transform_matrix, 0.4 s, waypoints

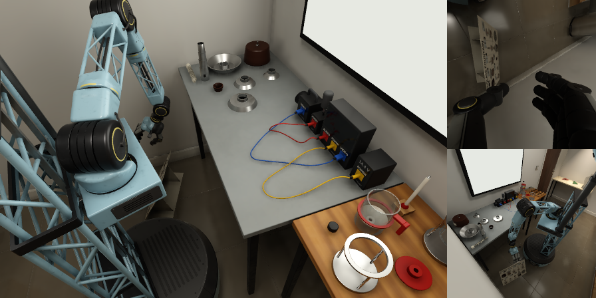R 257 551 581, -42 32 -85, -68 51 53, 50, tips 0 -37 176, 30 35 178, 0 35 178, -30 36 178. Base. Camera 119 -599 1562, 33 61 -72, 84 -54 -6
matrix: -0.600 -0.678 -0.424 0.257 -0.800 0.506 0.322 0.551 -0.004 0.533 -0.846 0.581; gripper: 0.050; thumb: 0.000 -0.037 0.176; index: 0.030 0.035 0.178; middle: 0.000 0.035 0.178; ring: -0.030 0.036 0.178
base: 0.000 0.000 0.000

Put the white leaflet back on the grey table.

matrix: -0.600 -0.679 -0.424 0.256 -0.800 0.506 0.322 0.551 -0.004 0.532 -0.847 0.483; ring: -0.030 0.035 0.178
